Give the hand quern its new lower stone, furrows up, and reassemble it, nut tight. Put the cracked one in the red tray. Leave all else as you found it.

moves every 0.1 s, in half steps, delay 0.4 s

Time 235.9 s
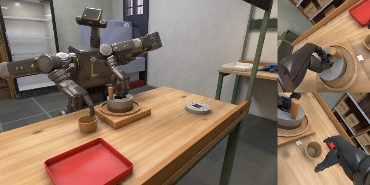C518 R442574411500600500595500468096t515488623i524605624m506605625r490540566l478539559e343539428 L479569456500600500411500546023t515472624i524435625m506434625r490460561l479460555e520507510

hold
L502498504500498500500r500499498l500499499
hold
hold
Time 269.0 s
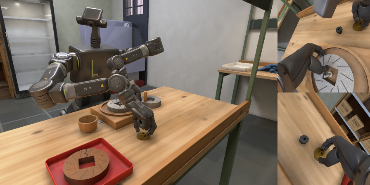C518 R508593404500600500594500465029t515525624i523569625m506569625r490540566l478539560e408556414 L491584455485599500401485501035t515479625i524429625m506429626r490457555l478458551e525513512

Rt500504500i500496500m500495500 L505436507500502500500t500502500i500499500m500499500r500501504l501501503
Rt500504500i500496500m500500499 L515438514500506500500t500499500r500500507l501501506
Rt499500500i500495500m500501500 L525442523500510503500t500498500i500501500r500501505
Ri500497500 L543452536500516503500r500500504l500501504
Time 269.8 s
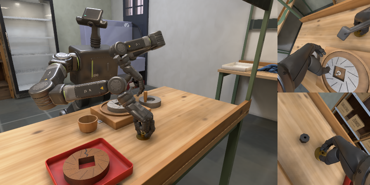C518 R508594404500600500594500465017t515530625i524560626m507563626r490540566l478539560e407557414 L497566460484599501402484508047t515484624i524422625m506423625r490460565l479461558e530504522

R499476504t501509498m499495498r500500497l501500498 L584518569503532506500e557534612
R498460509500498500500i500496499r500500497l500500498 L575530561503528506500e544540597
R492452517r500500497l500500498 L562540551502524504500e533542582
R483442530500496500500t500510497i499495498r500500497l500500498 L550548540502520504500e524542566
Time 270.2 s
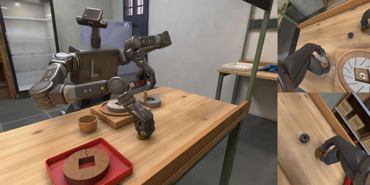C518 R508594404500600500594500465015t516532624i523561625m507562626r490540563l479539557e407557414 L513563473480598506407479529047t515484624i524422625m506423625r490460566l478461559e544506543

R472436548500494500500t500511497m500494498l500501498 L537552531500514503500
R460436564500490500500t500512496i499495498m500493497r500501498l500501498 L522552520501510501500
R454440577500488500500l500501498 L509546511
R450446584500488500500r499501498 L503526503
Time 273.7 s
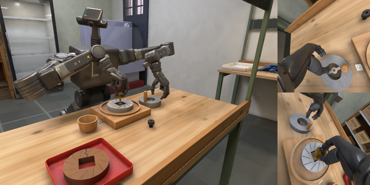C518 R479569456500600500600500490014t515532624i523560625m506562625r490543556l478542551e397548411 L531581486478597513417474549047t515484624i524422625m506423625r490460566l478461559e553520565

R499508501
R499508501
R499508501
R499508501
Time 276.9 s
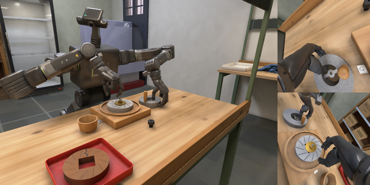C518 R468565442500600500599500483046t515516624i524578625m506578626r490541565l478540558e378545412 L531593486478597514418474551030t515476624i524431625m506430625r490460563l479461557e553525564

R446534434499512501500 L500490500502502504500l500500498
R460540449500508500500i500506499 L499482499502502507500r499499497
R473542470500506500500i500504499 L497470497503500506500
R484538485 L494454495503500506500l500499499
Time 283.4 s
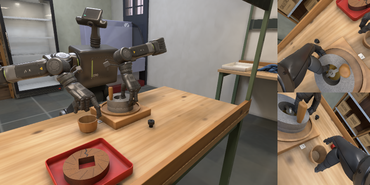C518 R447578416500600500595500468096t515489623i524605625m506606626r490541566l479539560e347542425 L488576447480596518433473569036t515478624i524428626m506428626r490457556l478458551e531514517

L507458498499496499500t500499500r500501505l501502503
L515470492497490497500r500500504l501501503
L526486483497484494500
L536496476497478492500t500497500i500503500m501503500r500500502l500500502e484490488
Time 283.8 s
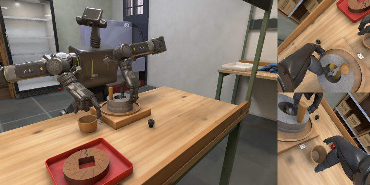C518 R447579416500600500595500468096t515489623i524605625m506606626r490541566l479539560e347542425 L488570447480596518433473569048t515485624i524422626m506422626r490460560l478460555e530511518

L544506470495472487500t500493499i499505499m500504499r500500501
L549514464494468486500t500498500i500502500m500502500
L552522464494466486500t500493499i500504499m500504499r500500499
L552528464494464486500t500501500i500499500m501500500r500499500
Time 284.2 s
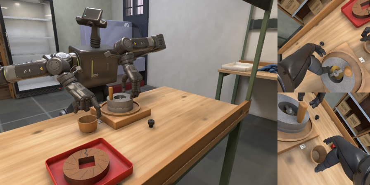C518 R447579416500600500595500468096t515489623i524605625m506606626r490541566l479539560e347542425 L492565444481597515426476563047t515484624i524422626m506422626r490460565l479461559e528508517

L552532464492466485500
L552538461492466485500m500499500r500500501e477544466
L548540465494468486500e482566464
L543546471494472489500e483574465
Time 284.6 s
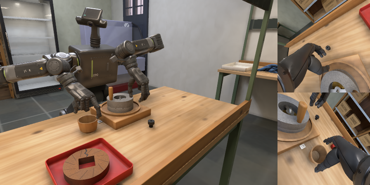C518 R447579416500600500595500468096t515489623i524605625m506606626r490541566l479539560e347542425 L503569435488599508412485545036t515478624i524427625m506427625r490460566l479461559e524510512

L530542479495480490500e485564475
L519536488495486493500e488550484
L508522497e494530492
Le499510499
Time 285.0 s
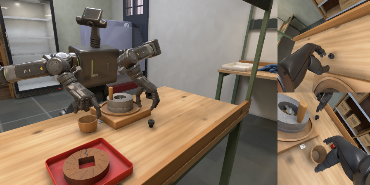C518 R447579416500600500595500468096t515489623i524605625m506606626r490541566l479539560e347542425 L513577427496600502403496523040t515480624i523425625m506426625r490460566l479461559e520522505

hold
hold
hold
L499506501
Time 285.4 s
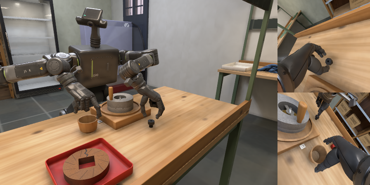C518 R447578416500600500595500468096t515489623i524605625m506606626r490541566l479539560e347542425 L517584424500600500401500515040t515481624i523425625m506426625r490460566l479461559e519529503

L500516500e495524493
L499526501e497536494
L499526501t500498500i500503500m500502500e495530493
L499522501t500495500i500505500m500504500
L500516503m500504500
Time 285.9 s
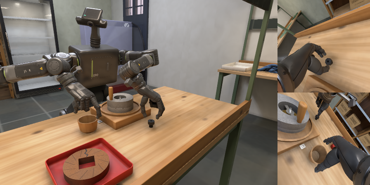C518 R447578416500600500595500468096t515489623i524605625m506605626r490541566l479539560e347542425 L517585424500600500401500515040t515481624i523425625m506426625r490460566l479461559e519531503

L500508503t500496500i500505500m500504500
L500502503t500497500i500505500m500504500
Lt500497500i500505500m500504500
Lt500497500i500505500m500504500
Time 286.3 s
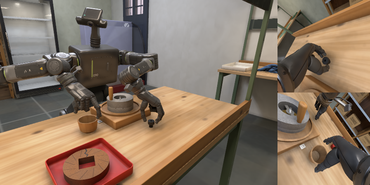C518 R447579416500600500595500468096t515489623i524605625m506606626r490541566l479539560e347542425 L517591424500600500401500515032t515477624i523429625m506429625r490460566l479461559e519535503

Lt500501500i500501500m500504500
Lt500497500i500501500m500501500r500500499
Lt500490498i499504499m500502499r500500497l500499498
L500496503t501484496i499507498m500504498l501500497
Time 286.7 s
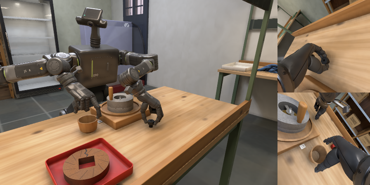C518 R447578416500600500595500468096t515489623i524605625m506605626r490541566l479539560e347542425 L517591424500600500401500515026t515475624i524435626m506434625r490460566l479461559e519536503

L500488503t501485496m500506498r500500497l501499497
L500478503t501485496i499509497m499508497r500500497l501499498
L497462506r500500497l501500498
L495450509r500500497l500500498
L485436516500498500500i499508498r500500497l500500498
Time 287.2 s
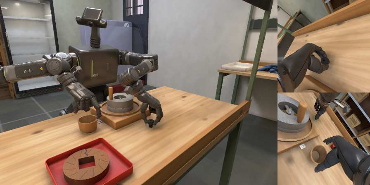C518 R447579416500600500595500468096t515489623i524605625m506606626r490541566l479539560e347542425 L517591424500600500401500515023t515473624i524435625m506433625r490460564l479461557e519535503

L473426524
L459424536500498500500r500499497l500499498e502456507
L448428545500498500500e500442511
L437434554500496500500e495438509
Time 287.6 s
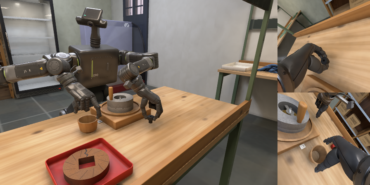C518 R447578416500600500595500468096t515489623i524605625m506605626r490541566l479539560e347542425 L516583425500600500401500515023t515473624i524436625m506434625r490460560l479460554e520531504

L430440561501494501500r499499499l500499499e489430512
L423450565e482428511
Re500500500 L421460568501496501500e475430510
L421476568501494501500r500498499e469436507
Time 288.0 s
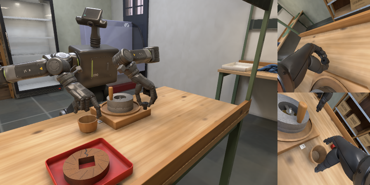C518 R447578416500600500595500468096t515489623i524605625m506606626r490541566l479539560e347542425 L507568432500600499401500513023t515473624i524436625m506434625r491459557l479459552e520520506

L425490564e470458500
L437506554500496500500e477484492
L455524540e484508485
L474528522501498501500e491510489
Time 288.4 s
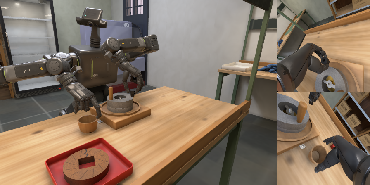C518 R447578416500600500595500468096t515489623i524605625m506606626r490541566l479539560e347542425 L491559445500600499400500510023t515473624i524436625m506434625r490458557l478458551e516505508

L488530513
L497518506
hold
L499498501
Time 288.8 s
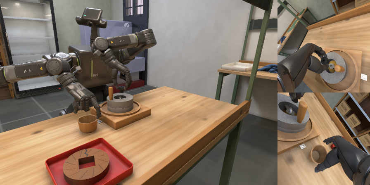C518 R447578416500600500595500468096t515489623i524605625m506606626r490541566l479539560e347542425 L480561455500600499400500507023t515473624i524436625m506434625r490457556l478458551e513504507

hold
hold
hold
L500500503501500499500
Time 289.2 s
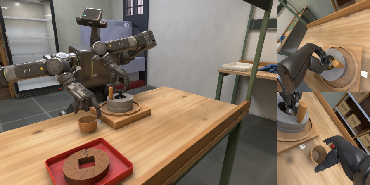C518 R447578416500600500595500468096t515489623i524605625m506606626r490541566l479539560e347542425 L479565455500600500400500507023t515473624i524436625m506434625r490457556l478458551e513505507

L499502501
L499506501
L500508503
L500508503
L500506503
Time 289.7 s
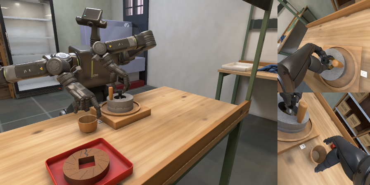C518 R447578416500600500595500468096t515489623i524605625m506606626r490541566l479539560e347542425 L479565455500600501400500507023t515473624i524436625m506434625r490457556l478458551e513505506

L500508503
L500508503
L500508503
L500504503
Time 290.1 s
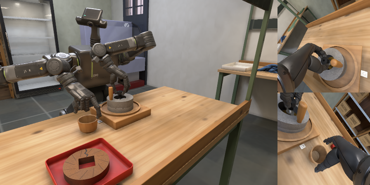C518 R447578416500600500595500468096t515489623i524605625m506606626r490541566l479539560e347542425 L479567455500600501400500507023t515473624i524436625m506434625r490457556l478458551e513506506

hold
hold
L500500503500542500500t502478493i498512496m500511496
L500500503500584500500t503474491i498514495m500513495
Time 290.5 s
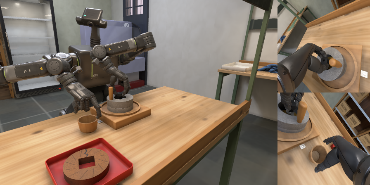C518 R447578416500600500595500468096t515489623i524605625m506606626r490541566l479539560e347542425 L479569455501600501400501507023t515473624i524436625m506434625r490457556l478458551e513507505

L502500504499606501500e567494554
L502500504500608500500
L500500503500608500500t502474491i498513496
L500500503499600499500e568524562
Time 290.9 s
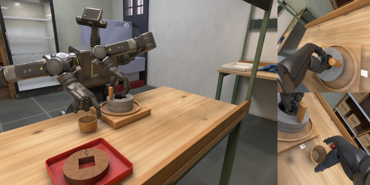C518 R447579416500600500595500468096t515489623i524605625m506606626r490541566l479539560e347542425 L479569455501600501403500526022t515472624i524436625m506434625r490457556l478458551e518507509

L500498503497564500500
hold
hold
L501500501500500500500
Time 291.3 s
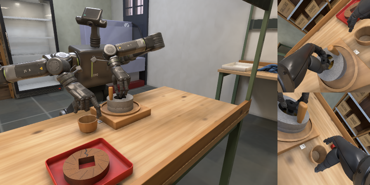C518 R447579416500600500595500468096t515489623i524605625m506606626r490541566l479539560e347542425 L478569455501600500455500589022t516472624i524437625m506435625r490457556l478458551e532509522

hold
hold
L501498501t500486496i499507498m500506498
Lt499500500i500501500m500501500
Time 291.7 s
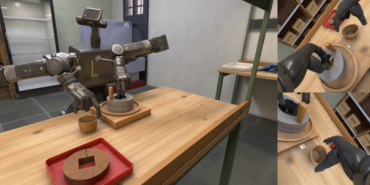C518 R447578416500600500595500468096t515489623i524605625m506606626r490541566l479539560e347542425 L478569455501600500465501594022t516473624i524437625m506435625r490457556l478458551e535510524

Lt500501500i500499500m500499500
L499498501t500501500i500498500m500498500
L490500496t500501500i500497500m500497500
L484502488500498503500t500502500i500497500m500497500
L492500479500492503500t500507500i500491500m500492500r500502503l500502502
L509498476500484500500t499508500i500491500r500503504l501502503
L521498492499480499500t499506499r500502506l501502506
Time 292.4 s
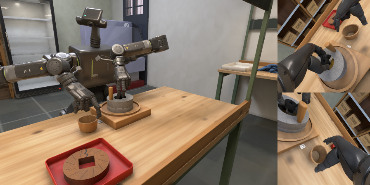C518 R447578416500600500595500468096t515489623i524605625m506606626r490541566l479539560e347542425 L478569455501600500465500594026t516476624i524435625m506433625r490457556l478458551e534510523

L527498509499478499500t498502499i499497500m500498500
L535498516500478500500t497498499r500500502
L537498510500478500500t495496500r500500502l500500502e505492510
L534498499500478500500t495492500r500500502l500500502e499494501
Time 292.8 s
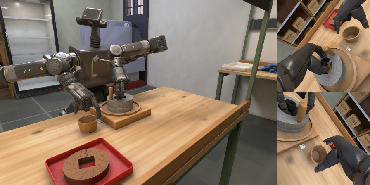C518 R447578416500600500595500468096t515489623i524605625m506606626r490541566l479539560e347542425 L478570451500600500458500591045t517486625i524426625m506426625r490459559l479460554e532511520

L529496489499478499500t496490500r500500502e494496495
L518498481500478500500t499487500r500500502e485498484
L508498477500478500500t503487500
L493498478500478500500t507488500
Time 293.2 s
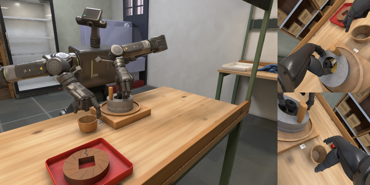C518 R447578416500600500595500468096t515489623i524605625m506606626r490541566l479539560e347542425 L484570452500600500445500583052t515492624i523424625m506425625r490460563l479461558e533509522

L482498484499478499500t510491500
L473498494497478500500t511498500
L472500507499476501500t510505501
L474500519500478500500t507509502
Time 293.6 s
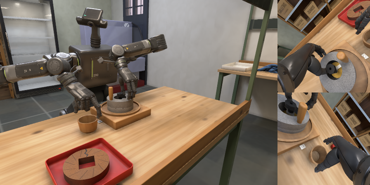C518 R448578416500600500595500469096t515489623i524605625m506606626r490541566l479539560e347541425 L488570449500600500432500574041t506481623i523424625m506425625r490460565l479461559e529509518

L481500529500480500500t503512502
L491500533500486500500t499514502
L500500535t496513501
L513500531t493511501
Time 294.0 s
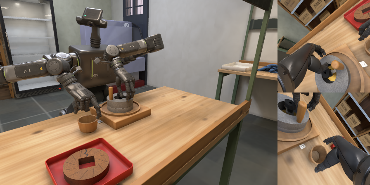C518 R447579416500600500595500468096t515489623i524605625m506606626r490541566l479539560e347541425 L483569447500600500421500562030t519470622i523424625m506425625r490460566l479461559e524509513

L521500525t491507500
L527500514t490501500
L530500503t490495499e512496514
L528498490t492491500
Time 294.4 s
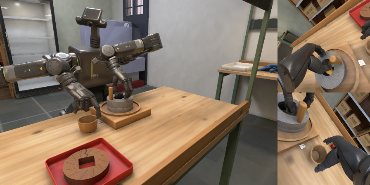C518 R447578416500600500595500468096t515489623i524605625m506606626r490541566l479539560e347542425 L481570452500600499417500555045t524485624i523424625m506425625r490460566l479461559e525508514

L520496481t496489500
L510498474t501487500
L497498473t506488500
L485498475t510489500
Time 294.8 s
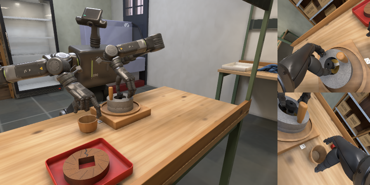C518 R447578416500600500595500468096t515489623i524605625m506606626r490541566l479539560e347542425 L487570454500600500417500555054t512493624i523424625m506425625r490460566l479461559e528508517

L474498481t513494501
L467500494t514501501
L465502509t511507502
L473502521t507511502
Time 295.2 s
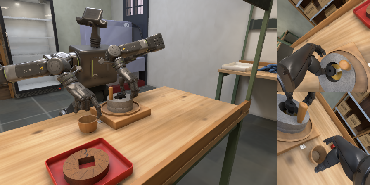C518 R448578416500600500595500469096t515489623i524605625m506606626r490541566l479539560e347541425 L488570449500600500417500555036t505476623i523424625m506425625r490460566l479461559e526509515

L483500528t502513502
L496500531t497513501
L506500532t495511501
L517498526t493508500
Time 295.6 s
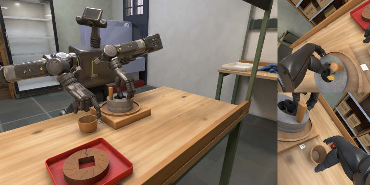C518 R447579416500600500595500468096t515489623i524605625m506606626r490541566l479539560e347541425 L483570448500600500417500555032t521471623i523424625m506425625r490460566l479461559e523509512

L526498519t491503500
L530498509501494499500t490498499e512494511
L533498500500486500500t490493499e503494506
L526498489500482500500t493489499
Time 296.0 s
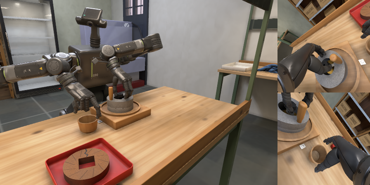C518 R447578416500600500595500468096t515489623i524605625m506606626r490541566l479539560e347542425 L482570453500600500417500555048t524487625i523424625m506425625r490460566l479461559e525508514

L518498481500482500500t498486500
L505498477499482499500t504486500
L493498478499482499500t509488501
L481498482500480500500t513492501
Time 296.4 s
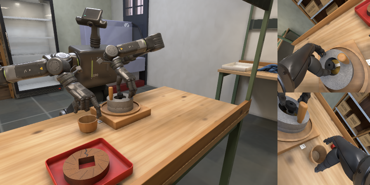C518 R447578416500600500595500468096t515489623i524605625m506606626r490541566l479539560e347542425 L488570454500600500413500550054t510493624i523424625m506425625r490460566l479461559e527508516

L471500493500480500500t514500502
L468500506500482500500t512506502
L472500518500482500500t508512502
L479500529500482500500t502514502
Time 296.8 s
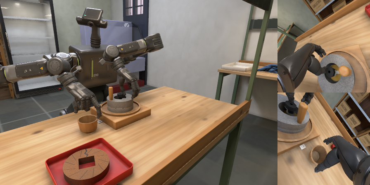C518 R448578416500600500595500469096t515489623i524605625m506606626r490541566l479539560e347542425 L489570450500600500408500539034t506474622i523424625m506425625r490460566l479461559e522508512

L489500536500482500500t497515501
L499502540500482500500t494514501
L500502541500482500500t489516501
L485502537501484501500t484516502
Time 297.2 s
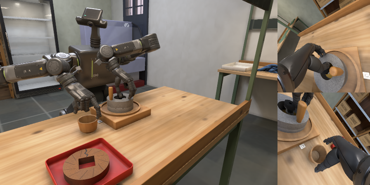C518 R447579416500600500595500468096t515489623i524605625m506606626r490541566l479539560e347542425 L484570451500600500403500526033t524473623i523424625m506425625r490460566l479461559e518509508

L469500528503486500500t477517502
L467502513t473516501
L482498487t488500499
L495500482t500492500
